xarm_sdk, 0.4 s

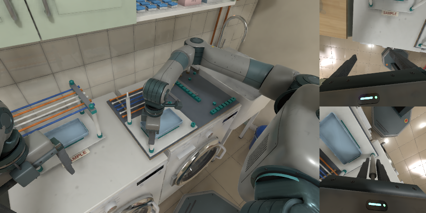R 473 63 124, 1 1 -100, -54 84 0, 27. L 533 435 264, 0 0 -100, 0 -100 0, 128. Base. Camera 232 421 736, 37 -61 -70, -81 -58 7
right.set_servo_cartesian([472.5, 63.5, 123.5, 179.9, 0.7, -147.4])
right.set_gripper_position(180)
left.set_servo_cartesian([532.5, 435.2, 264.4, 179.9, 0.1, 0.1])
left.set_gripper_position(850)
base.move(0.0, 0.0, 0.0)

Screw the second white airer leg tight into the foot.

right.set_servo_cartesian([472.4, 63.8, 123.7, 179.6, 0.5, -155.5])
right.set_gripper_position(94)
left.set_servo_cartesian([532.4, 435.1, 264.4, 179.9, 0.1, 0.1])
base.move(-0.1, -0.1, 0.0)
